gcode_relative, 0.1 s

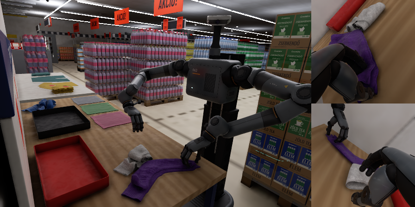R 508 -126 102, 7 33 -94, 18 92 34, 50, tips 17 13 123, 27 80 125, 6 80 125, -16 80 121. L 392 177 18, 4 -1 -100, -91 40 -4, 44, tips 17 -17 123, 26 -78 125, 6 -78 124, -15 -75 121. Base. Camera 1026 654 537, -61 -74 -29, -78 63 4

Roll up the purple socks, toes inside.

T1 G91 G1 X0.0 Y0.0 Z0.0 A0.0 B0.0 C0.0 S50.5
T2 G91 G1 X1.3 Y0.3 Z0.1 A0.0 B0.0 C0.0 S39.2
T2 M100 (thumb) 0.0 -6.4 -1.0
T2 M100 (index) -0.1 3.3 0.0
T2 M100 (middle) 0.0 2.3 -1.1
